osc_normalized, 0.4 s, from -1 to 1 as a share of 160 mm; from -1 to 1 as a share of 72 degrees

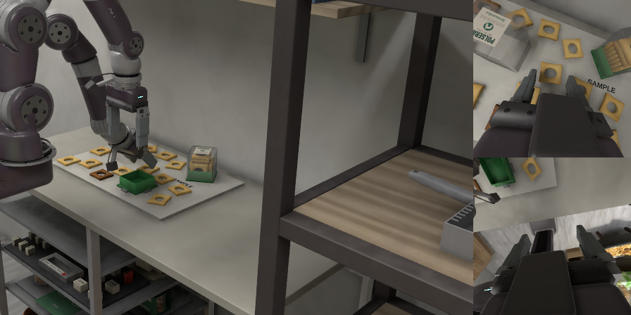R 334 -191 248, 0 0 -100, 0 -100 0, 94. L 561 24 52, 68 12 -73, 18 -98 0, 61. Base. Camera -572 -1322 796, 70 61 -38, 67 -74 5

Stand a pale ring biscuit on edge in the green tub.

[-0.001, -0.002, 0.001, 0.000, 0.000, 0.000, -1.00, 0.002, 0.005, -0.121, 0.000, 0.000, 0.000, -0.30, 0.000, 0.000, 0.000]
